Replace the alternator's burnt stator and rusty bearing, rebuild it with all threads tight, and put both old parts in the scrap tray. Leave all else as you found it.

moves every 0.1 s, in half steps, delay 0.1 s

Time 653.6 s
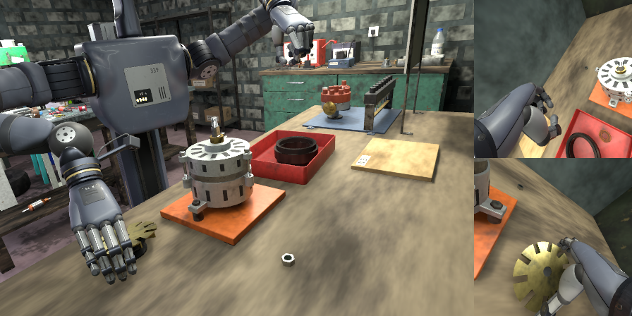C522 R438584359502600497555496417096t515469612i521624612m504624614r487625610l471619590e345515376 L528517428500600499460501592007t518468607i518437608m506457574r490460566l479461560e541478528

R511500490
R511500490
R508500493
hold
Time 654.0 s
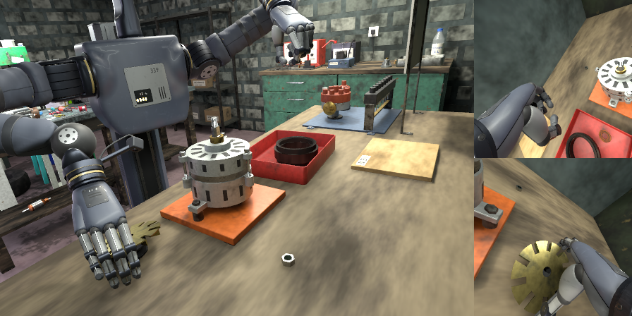C522 R441584357502600497555496417096t515469612i521624612m504624614r487625610l471619590e348515375 L528517428500600499460501592007t518468607i518437608m506457574r490460566l479461560e541478528

hold
hold
R500494500t501501500
R500488500
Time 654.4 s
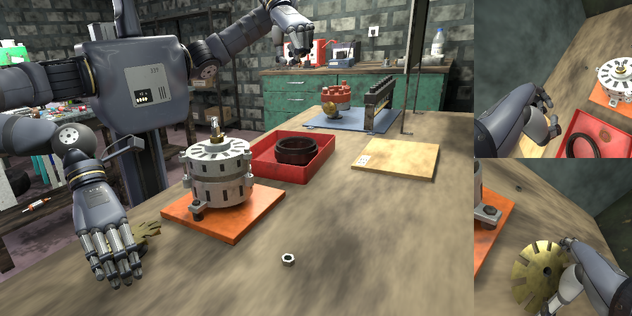C522 R441584356502600497555496417096t515469612i521624612m504624614r487625610l471619590e348515375 L528517428500600499460501592007t518468607i518437608m506457574r490460566l479461560e541478528

R503490508
R505494513497500499500e506494498
R509498518e509496497
R510500522e512498498
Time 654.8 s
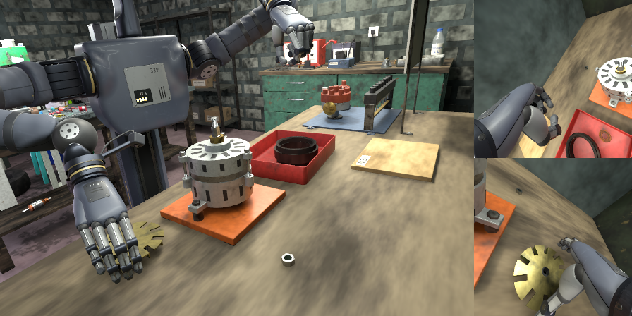C522 R442582358503600496555496417096t515469611i521624612m504624614r487625610l471619590e348514375 L528517428500600499460501592007t518468607i518437608m506457574r490460566l479461560e541477528

R511502524
R510500522497500499500
R505500513t500499500
R501500504500500500500
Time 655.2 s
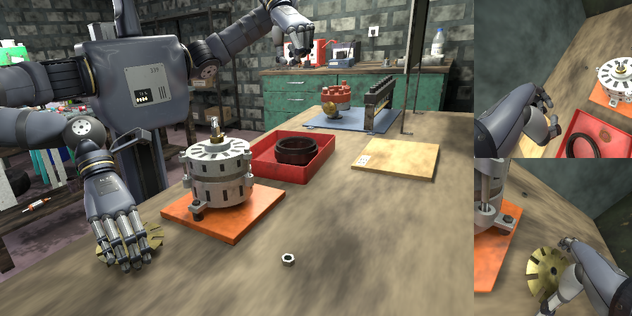C522 R444582362503600495555494417096t515470612i521624612m504624614r487625610l471619590e351514374 L528517428500600499460501592007t518468607i518437608m506457574r490460566l479461560e541477528

R501500502
hold
hold
R502500499
R504500499501500502500t500505503i500496503m500495503r500495504l501495504
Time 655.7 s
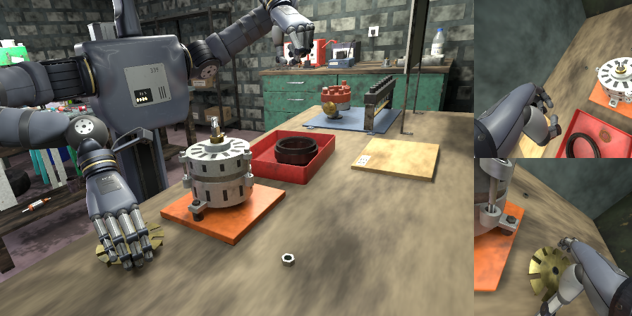C522 R444582363503600495555494417096t515469612i521624612m504624614r487625610l471619590e351514374 L528517428500600499460501592007t518468607i518437608m506457574r490460566l479461560e541477528

Ri500495504m500495504r500494504l501495505
Ri500495504m500495504r500494504l500495505
R500500500t500502502i500495504m500495504r500494504l499495504
Rt500502501i500495503m500495503r500495503
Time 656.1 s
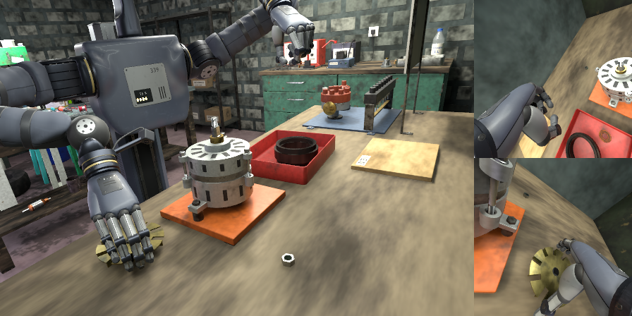C522 R445582363502600496555495417096t515473615i521619616m504620617r487619614l472613596e352514373 L528517428500600499460501592007t518468607i518437608m506457574r490460566l479461560e541477528

Rt500502501i500494503m500494503r500495503l500496503
Rt500504502i500494503m500495503r500495503l500496503
Rt500504503m500495503r500496503l500494504
Rt500505503i500497502m500496503r500496503l500494504
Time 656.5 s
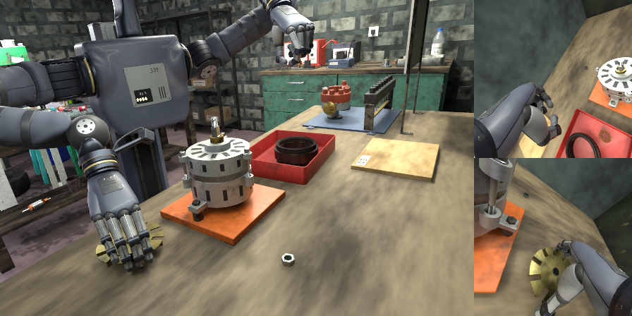C522 R445582363502600495555495417096t515477617i521612620m504613622r487613618l472608600e352514373 L528517428500600499460501592007t518468607i518437608m506457574r490460566l479461560e541477528

Rt500504502i500503499m500495503r500495502
Rt500505503m500495502r500494501l501497502
Rt500504501i500499500m500499500r500497501l500501499
Rt499512504i500493503m500497500r500497501l500502499
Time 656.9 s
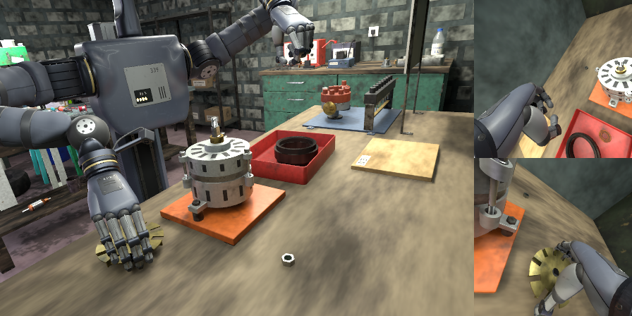C522 R445582363502600495555495417096t516480619i521614620m504608625r487607621l472601604e352514373 L528517428500600499460501592007t518468607i518437608m506457574r490460566l479461560e541477528

Rt499520505i500490504m500495500r500496501
Rt499521505i500490504m500493501r500498501
Rt499519504i500491503r501497501
Rt498516503i500489503m500491501r501495501
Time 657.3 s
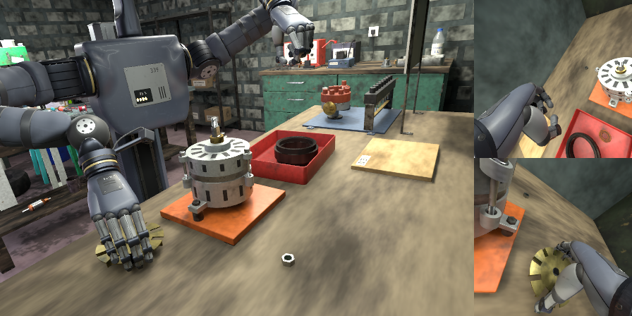C522 R445582363502600496555495417096t516485621i521612621m504610624r487609621l472604603e352514373 L528517428500600499460501592007t518468607i518437608m506457574r490460566l479461560e541477528

Rr501493502
Ri499488504m501489502
R500500500
R500492500t496514502
R500484500
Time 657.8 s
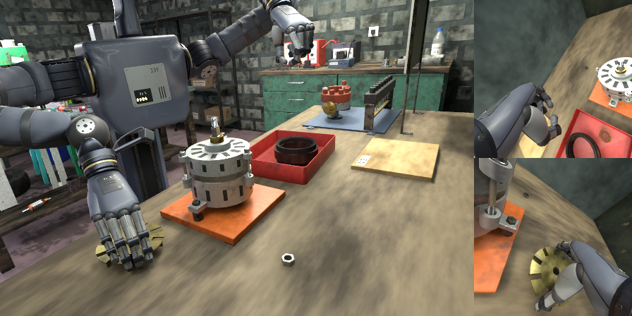C522 R445582363502600496555495417096t517486622i521612621m504611624r487609621l472603603e352514373 L528517428500600499460501592007t518468607i518437608m506457574r490460566l479461560e541477528

R500480500
R501478502t495513502i500487504r501492502
R501478502
R500480500
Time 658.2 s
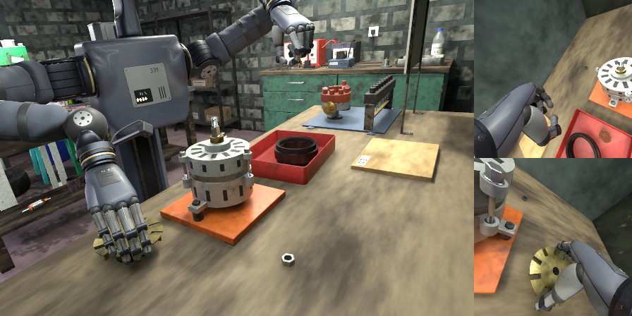C522 R445578363502600496555495417096t517486622i521612621m504611624r488610621l472603603e351513374 L528517428500600499460501592007t518468607i518437608m506457574r490460566l479461560e541477528

R500488500
Rt494513502i499488504m502489502
hold
hold
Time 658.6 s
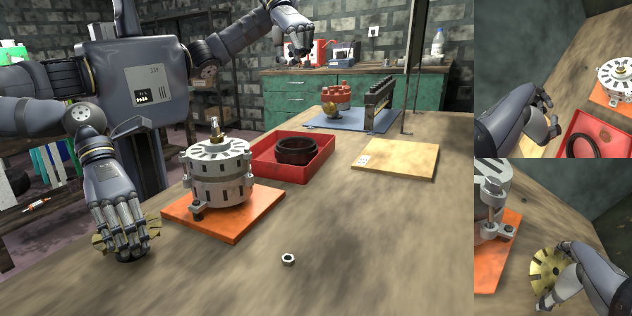C522 R445576363502600496555495417096t515486622i521612621m504610624r488609621l472603603e351512374 L528517428500600499460501592007t518468607i518437608m506457574r490460566l479461560e541477528

R503478501
R503456503
R508440505500502500500t497513502e506474500
R512430510500504500500e510464498
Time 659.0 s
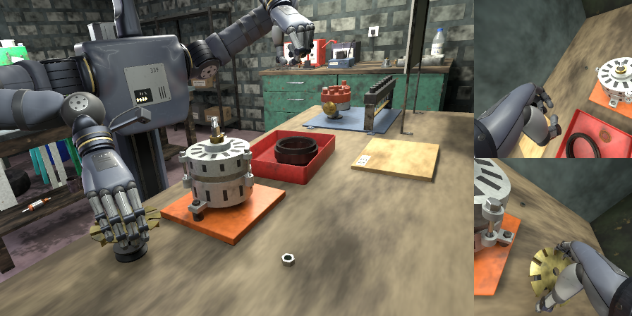C522 R445570363502600496555495417096t514485621i521611621m504610624r488609621l472603603e351510374 L528517428500600499460501592007t518468607i518437608m506457574r490460566l479461560e541477528

R517422513500504500500
R520420514500504500500
R521422516500504500500
R524424519500504500500t498511502r500492502
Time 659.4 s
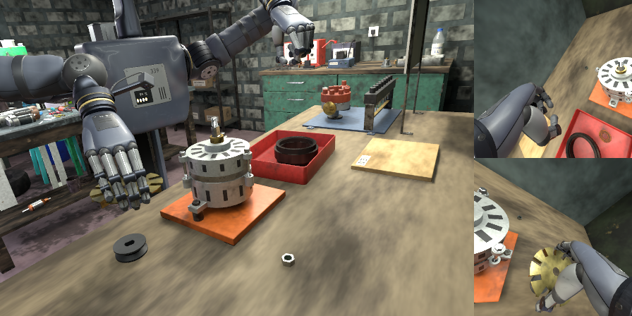C522 R449553366503600496552495415096t515486622i521612621m504610624r488609621l472603603e354503374 L528517428500600499460501592007t518468607i518437608m506457574r490460566l479461560e541478528

R530426523500504500500
R537430527500504500500e548456498
R546440534e559454500
R553450540500504500500e566458500
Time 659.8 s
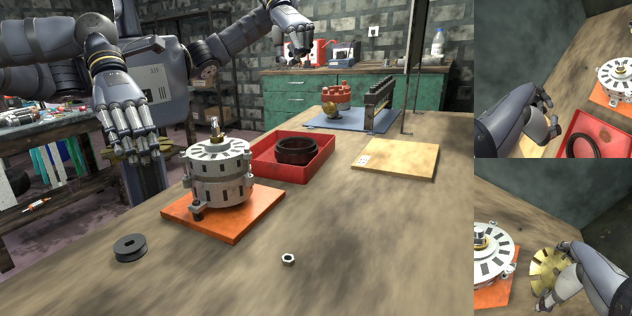C522 R456538372503600496550495413096t516485622i521612621m504610624r487609621l472603603e363495373 L528517428500600499460501592007t518468607i518437608m506457574r490460566l479461560e541478528

R556458544e573462503
R561466544500504500500e577466506
R564476547499504498500e583472511
R564484549499504498500e581476513
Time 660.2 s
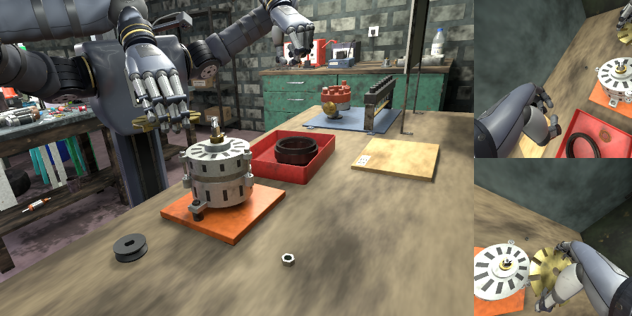C522 R469529381503600496547495412096t516485622i521611621m504610624r487609621l472603603e379486374 L528518428500600500460501592007t518468607i518437608m506457574r490460566l479461560e541478528

R564492549e583482517
R562498548500504500500e580484520
R553500540e567488520
R541498530e548492517
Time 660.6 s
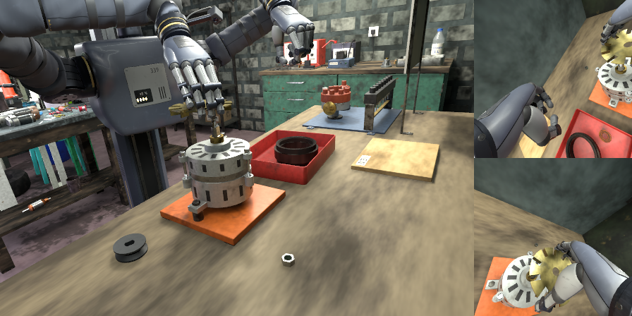C522 R483528392503600495545494411096t516485621i521611621m504610624r487609621l472603603e397482377 L528517428500600499460501592007t518468607i518437608m506457574r490460566l479461560e541477528

R521498516
R504500505501502497500
hold
R498498501500500500500
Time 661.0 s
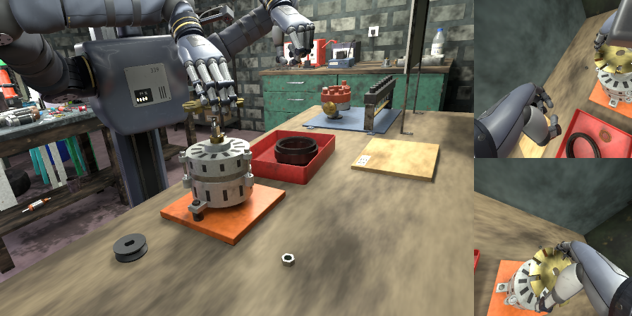C522 R487528395504600496544494410096t516485621i521611621m504610624r487609621l472603603e403481380 L528517428500600499460501592007t518468607i518437608m506457574r490460566l479461560e541477528

R500500500
R500508500502500499500
R498518501
R498522501501500497500i498489503r501492502
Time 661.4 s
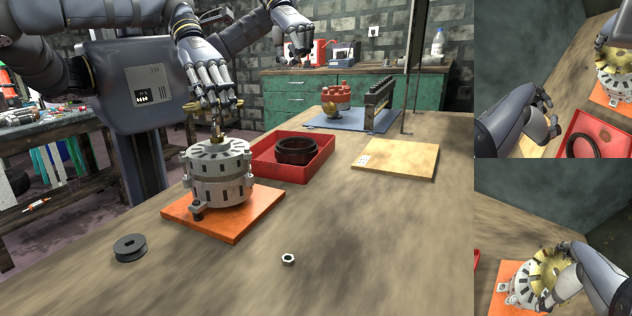C522 R487530395504600496544495410096t515485621i521611621m504610624r487609621l472603603e403482379 L528517428500600499460501592007t518468607i518437608m506457574r490460566l479461560e541477528

R498522501501500497500
R500522500
R500520500
R500518500
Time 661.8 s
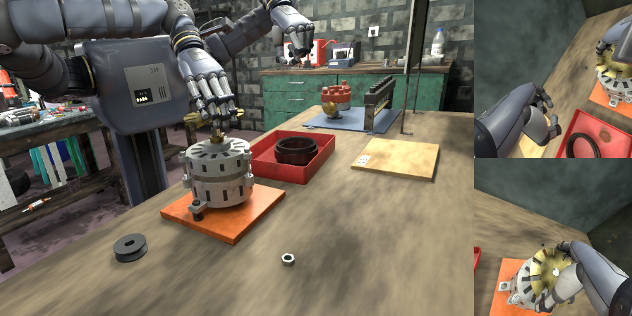C522 R487535395505600497544495410096t515485621i520611621m504609624r488608621l472603603e403484378 L528517428500600499460501592007t518468607i518437608m506457574r490460566l479461560e541477528

R498518501
R498520501
R500520500
R500518500
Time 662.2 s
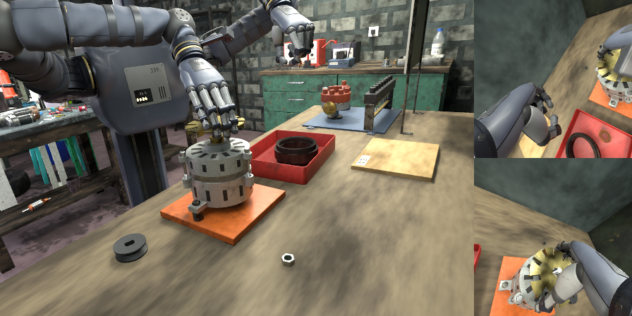C522 R487539395505600497544495410096t515485621i520611621m504609624r488608621l472603603e404487378 L528517428500600499460501592007t518468607i518437608m506457574r490460566l479461560e541477528

R500518500
R498520501e499504498
R501518502e499504498
R501510502e499504498
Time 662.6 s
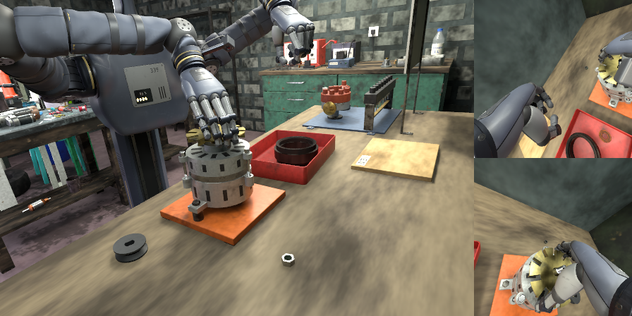C522 R487544395505600497544495410096t515485621i520611621m504609624r488608621l472603603e404489377 L528517428500600499460501592007t518468607i518437608m506457574r490460566l479461560e541477528

Re500500500
Ri500490503r500492503
hold
Rt498509502i500492503m501492501r500494502
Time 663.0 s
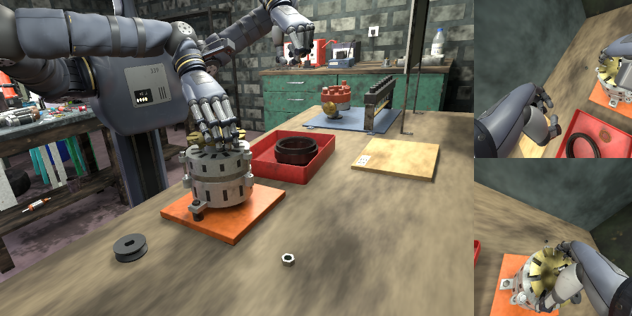C522 R487545395505600497544495410096t515485621i520611621m504609624r488608621l472603603e404489377 L528517428500600499460501592007t518468607i518437608m506457574r490460566l479461560e541478528

Rt499503501i500497501m500497501r500498500
Rt500499500i500501500m500501500r500501499
Rt500498499i500502499m500502499r500502498l500502499
Rt500497498i500503498m500503498r500503498l500503498
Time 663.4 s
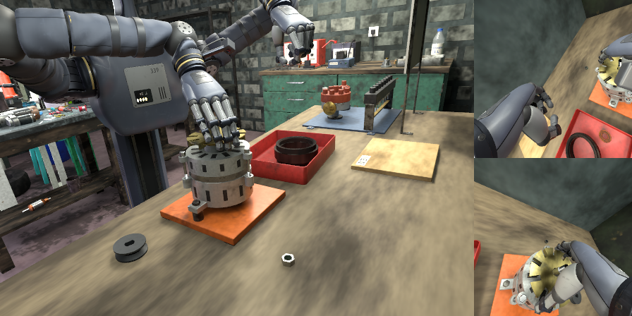C522 R487544395505600497544495410096t515483621i520612620m504611624r488610620l472603603e404489377 L528517428500600499460501592007t518468607i518437608m506457574r490460566l479461560e541478528

R498500501t500496497i499504497m500504497r500504497l500504497
Rt500492495i500509493m500511492r500510493l500512490
Rt499492496i501506496m500509493r500510494
Rt497495497m500505496
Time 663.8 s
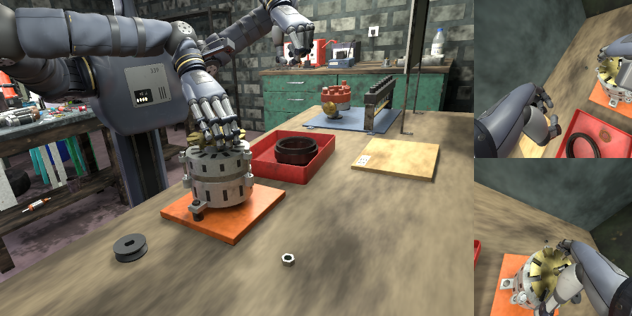C522 R487544395505600497544495410096t515476617i520619615m504619618r488618615l472610598e404489377 L528517428500600499460501592007t518468607i518437608m506457574r490460566l479461560e541478528

Rt499498498l499506495
R500496500t501500499
R500478500
R500456500
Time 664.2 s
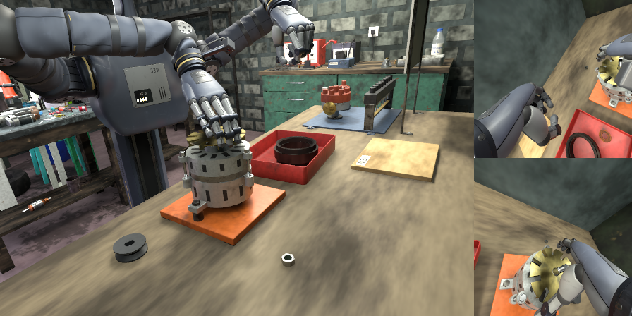C522 R487544395505600497544495410096t515473614i521621615m504622616r488622612l471617592e404489377 L528517428500600499460501592007t518468607i518437608m506457574r490460566l479461560e541478528

R500442500
R500438500
R500446500
R500456500e495476508
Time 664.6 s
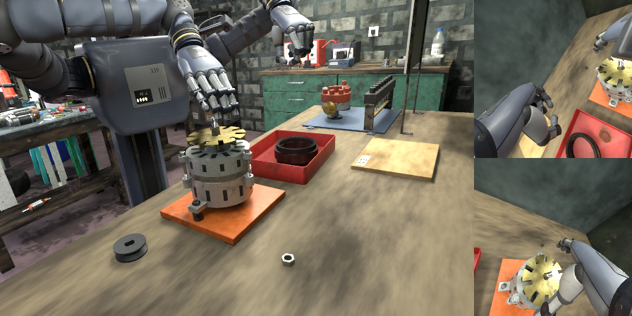C522 R487531395505600497544495410096t515473614i521621615m504622616r488622612l471618592e403484378 L528517428500600499460501592007t518468607i518437608m506457574r490460566l479461560e541478528

R500476500e496484506
R500492500
hold
hold
hold
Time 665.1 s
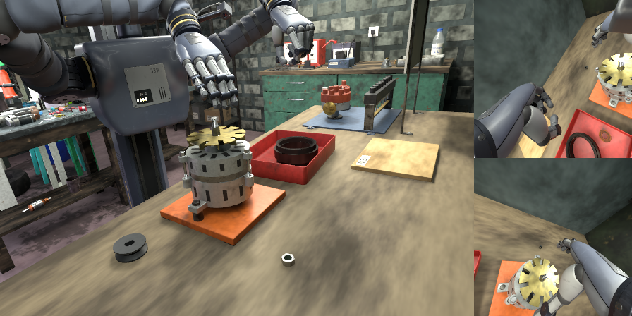C522 R487527395505600497544495410096t515473614i521621615m504622616r488622612l471618592e402481380 L528517428500600499460501592007t518468607i518437608m506457574r490460566l479461560e541478528

Rt500501501i500498502m500499501r500498500
Rt501505504i501493505m501495503r499477505l500494505
Rt502510507i502489508m502490507r500437494l503461515
Rt500512507i502487507m502487507r502427468l506430498
Rt501510505m501490506r503449451l507433464
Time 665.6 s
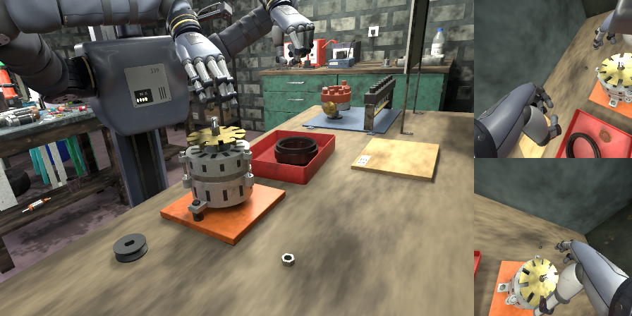C522 R487527395505600497544495410096t516480620i523613621m505615621r487573613l473591606e402481380 L528517428500600499460501592007t518468607i518437608m506457574r490460566l479461560e541478528

Rt499506502i501495502m501494503r502481466l505464457
Rr501497483
hold
Rl501500498
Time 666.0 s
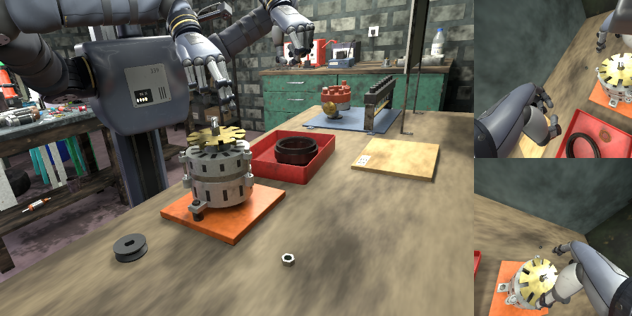C522 R487527395505600497544495410096t516488623i524604625m506607625r490540568l478538563e402481380 L528517428500600499460501592007t518468607i518437608m506457574r490460566l479461560e541478528

Rr500500498l501500498
R489500493t500513502i500493501m500492500r500500499l500501497
R468500475502498499500t500516502i500488501m500488500
R446504456503496501500m500488500
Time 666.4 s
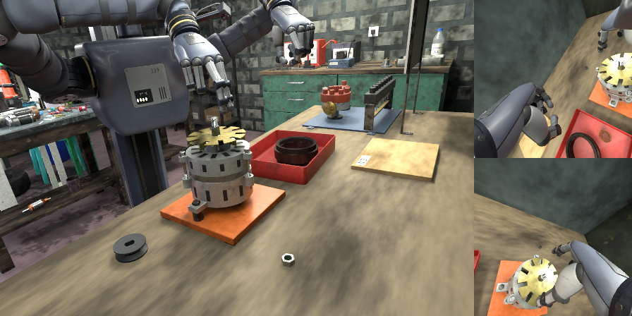C522 R485527394505600497544495410090t516495624i524599627m507601625r490540566l479539560e401481379 L528517428500600499460501592007t518468607i518437608m506457574r490460566l479461560e541478528

R425508440501494502500t499504500i500495498m500495500
R423514441501494502500t499502500i500501499m500495500e406520481
R441520453501496502500i500498500m500496500
R456524467501498502500t500505500i500499500m500498500r500500499l501500499
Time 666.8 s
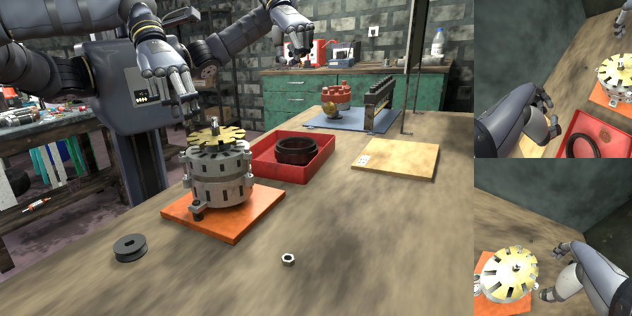C522 R470529382504600498547497412074t515503625i524592626m506592625r490540566l478539560e383486374 L528517428500600499460501592007t518468607i518437608m506457574r490460566l479461560e541478528

R462526471501498502500t500501500m500498500r500501500l501500500
R463530469501496502500t501503500i500499500m500497500r500501500
R464534471t501511500i500494500m500493499r500500498l500500498
R465538474501498502500t500498500i500499500m500501500r500499500l499500500
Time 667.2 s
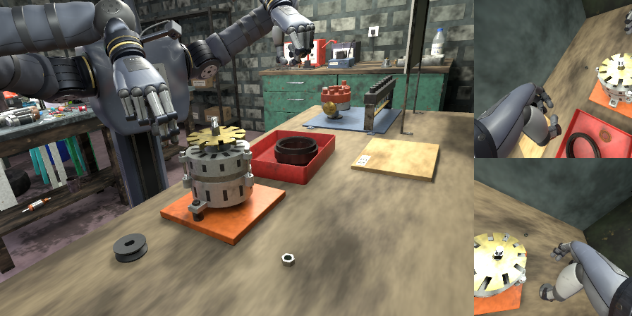C522 R462536375503600499550498413067t515507625i524590626m506588625r490541566l479539560e372491372 L528517428500600499460501592007t518468607i518437608m506457574r490460566l479461560e541478528

R468540475501498502500m500503500l500500501
R470542475501496502500r500500501l500500501
R473546478m500501500e463522503
R474548480500498500500e470520505
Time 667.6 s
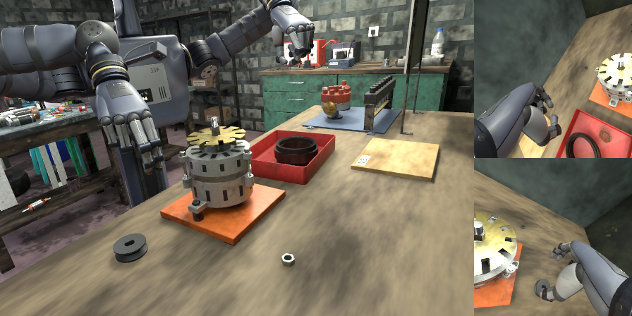C522 R455545369502600500552499414070t515505625i524589626m506589625r490540566l478539560e363497372 L528517428500600499460501592007t518468607i518437608m506457574r490460566l479461560e541478528

R476548481500498500500
R474558480501496502500
R467574474501496502500
R465578472501496502500
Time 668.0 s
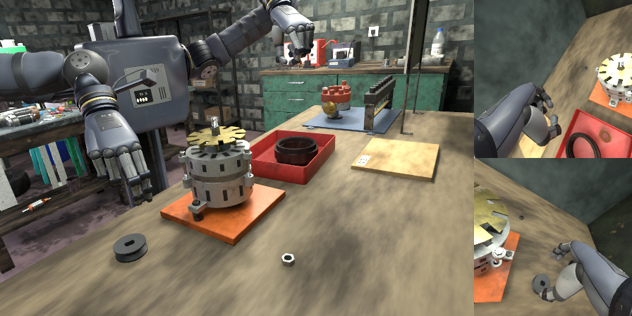C522 R449557365501600500554500416070t515504625i524589626m506590625r490540566l478539560e356503373 L528517428500600499460501592007t518468607i518437608m506457574r490460566l479461560e541478528

R471562479
R480538486500498500500
R492516495
hold
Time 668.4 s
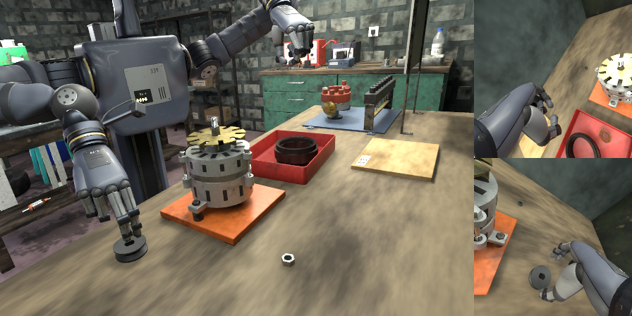C522 R443569361500600501555500417070t515504625i524589626m506590625r490540566l478539560e350509375 L528517428500600499460501592007t518468607i518437608m506457574r490460566l479461560e541478528

hold
hold
R498516501e502498499
R494534502
R494540502
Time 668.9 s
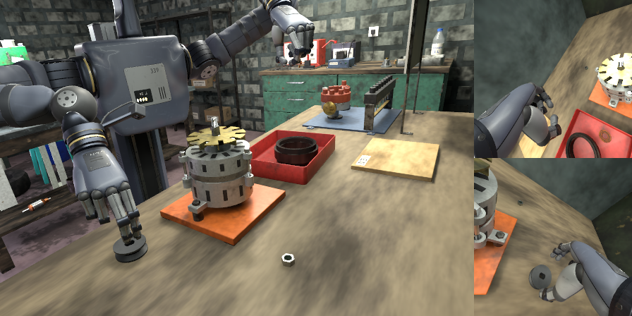C522 R443570361500600500555500417070t515504625i524589626m506590625r490540566l478539560e349509375 L528517428500600499460501592007t518468607i518437608m506457574r490460566l479461560e541477528

R496538501
R498534501
R501530502
R500518500
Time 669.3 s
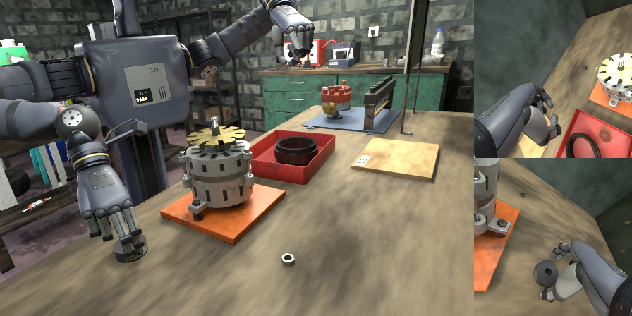C522 R443579361500600500555500417070t515504625i524589626m506590625r490540566l478539560e349512374 L528517428500600499460501592007t518468607i518437608m506457574r490460566l479461560e541477528

hold
hold
Rt500502500i500497500m500496500
Rt500503500i500496500m500495500
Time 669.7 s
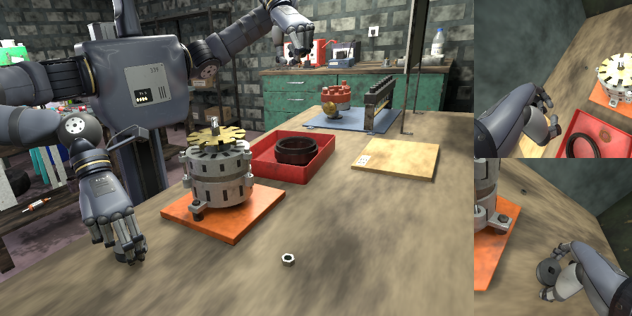C522 R443581361500600500555500417070t515504625i524589626m506589625r490540566l478539560e350513374 L528517428500600499460501592007t518468607i518437608m506457574r490460566l479461560e541477528

Ri500496500m500495500
Rt500503500i500496500m500495500
Ri500496500m500495500
Rt500503500i500496500m500495500
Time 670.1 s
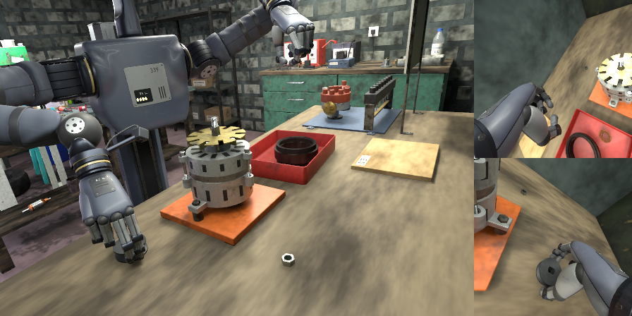C522 R443581361500600500555500417061t515508625i524584626m506583625r490540566l478539560e350513374 L528517428500600499460501592007t518468607i518437608m506457574r490460566l479461560e541477528

Rt500503500i500495500m500495500
Rt500503500i500495500m499500500
Rt500503500i500495500m500502500
Ri500498500m500497500
Rt501511499i499494499m500492499r500500498l501500498
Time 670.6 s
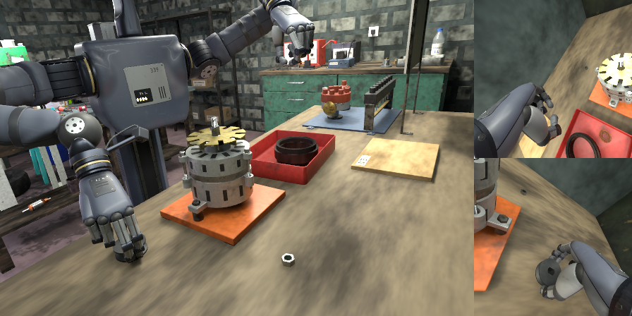C522 R443581361500600500555500417055t515510625i524579626m506580625r490540566l478539560e350513374 L528517428500600499460501592007t518468607i518437608m506457574r490460566l479461560e541477528

Rt501519497i499490498m500489497r500500497
Rt501521497i499489498m500490497r500500497l501500497
Rt501523496i499487498m500488497r500500497
Rr500500497l501500497
